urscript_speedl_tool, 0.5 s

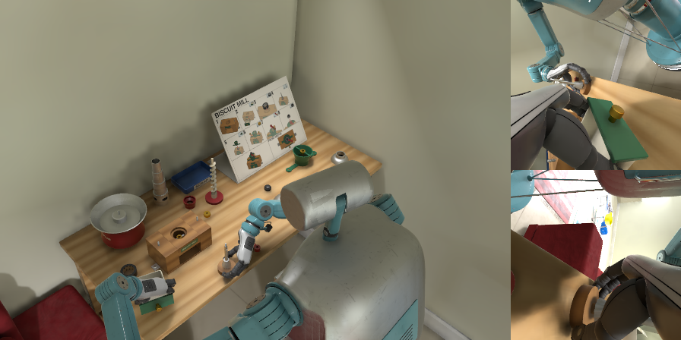R -71 1273 976, -67 74 -8, 11 0 -99, 52, tips 15 10 124, 21 78 126, 4 77 125. L -280 1215 824, -18 91 38, -90 1 -44, 87, tips 15 4 125, 21 -101 126, 4 -96 126. Base. Camera 1290, 1 66 76, 100 -2 0

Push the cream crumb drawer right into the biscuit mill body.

speedl(in_tool([0.049, -0.028, -0.045, 0.00, 0.00, 0.00]), a=5) # right
rq_move(156) # right
set_thumb([0.000, 0.000, 0.000]) # right
set_index([0.000, 0.000, 0.000]) # right
set_middle([0.000, 0.000, 0.000]) # right
speedl(in_tool([0.000, 0.000, 0.000, 0.00, 0.00, 0.00]), a=5) # left
rq_move(63) # left
set_thumb([0.000, 0.000, 0.000]) # left
set_index([0.000, 0.000, 0.000]) # left
set_middle([0.000, 0.000, 0.000]) # left
set_base([0.000, 0.000, 0.000])
